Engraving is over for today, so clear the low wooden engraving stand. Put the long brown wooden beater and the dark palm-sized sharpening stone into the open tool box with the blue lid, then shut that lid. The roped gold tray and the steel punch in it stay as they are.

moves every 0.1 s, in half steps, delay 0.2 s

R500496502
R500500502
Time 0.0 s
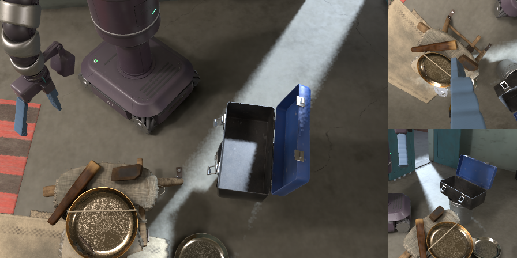C563 R400786410500600501563499577116e412677459

R500512502e500520498
R500522502e498528500
R500520502
R498508504
hold
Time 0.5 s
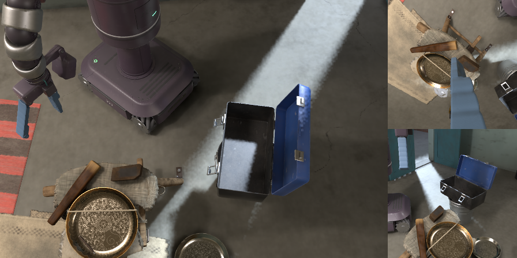C563 R399790410500600501563499577116e412680459

R500498502
hold
hold
R498506500500492504460e506514494
R498514496501482510460
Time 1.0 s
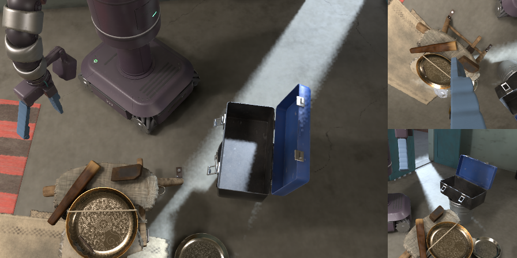C563 R400790410500600501563499577116e412681459

R498522494503474514460
R497526492505470518471
R497530490505468518500
R497532490505466518500
R497532490503466518500
